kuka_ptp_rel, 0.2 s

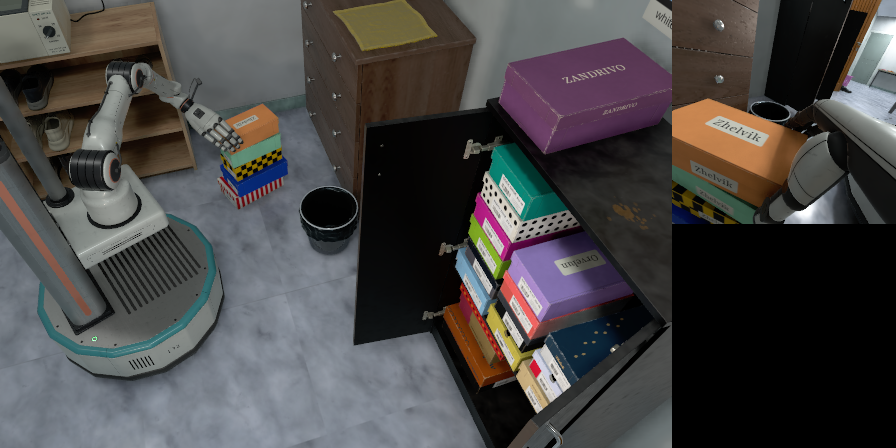R joints -48 71 67 -80 95 140, 631 298 379, 41 -23 -88, 3 -96 26, 136, tips 22 -18 174, 30 151 176, 6 151 177, -18 151 172, -40 149 145. Torso joints 176. Base. Camera -84 -1327 1870, 40 50 -77, 78 -62 0

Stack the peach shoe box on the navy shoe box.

SET_thumb({thumb_x 0.0, thumb_y 3.6, thumb_z 1.6})
SET_index({index_x 0.0, index_y -3.5, index_z 1.5})
SET_middle({middle_x 0.0, middle_y -3.9, middle_z 0.6})
SET_ring({ring_x 0.0, ring_y -4.1, ring_z 0.5})
SET_little({little_x 0.0, little_y -2.0, little_z 1.0})
